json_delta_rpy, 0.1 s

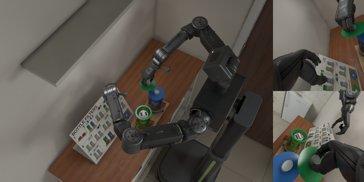R 453 -18 288, 0 -1 -100, 40 92 0, 23, tips 14 21 104, 20 57 105, 5 56 105, -8 36 47, -18 35 43. L 563 180 331, 0 -1 -100, -62 79 -1, 40, tips 12 -13 104, 20 -65 105, 6 -66 105, -9 -34 55, -18 -33 50. Base. Camera 21 826 1704, 28 -45 -85, -85 -53 0

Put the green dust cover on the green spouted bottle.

{"right": {"position": {"x": -6.8, "y": 15.8, "z": -0.9}, "rotation": {"roll": 0.0, "pitch": 0.1, "yaw": 5.1}, "grip": 0.10}}
